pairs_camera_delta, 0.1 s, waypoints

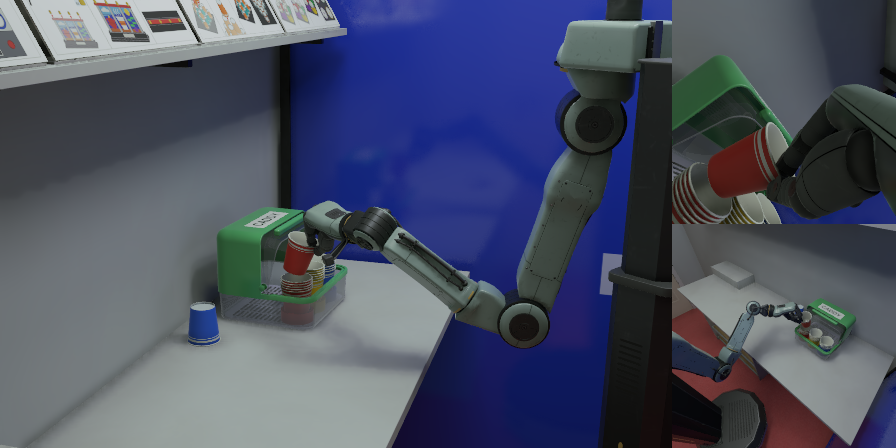R -44 52 1933, -16 54 83, -57 -73 37, 0, tips 20 49 149, 23 63 150, 8 54 76, -14 51 67. Base. Camera 742, 1 -97 -26

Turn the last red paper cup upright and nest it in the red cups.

position x=+4 y=+5 z=+3 rotation rx=-0.4 ry=-0.2 rz=+0.1 grip=+1 thumb thumb_x=+2 thumb_y=+10 thumb_z=-4 index index_x=+1 index_y=-10 index_z=-4 middle middle_x=+0 middle_y=-1 middle_z=+1 ring ring_x=+0 ring_y=-1 ring_z=+1 | base forward=+0 left=+0 turn_left=+0.0
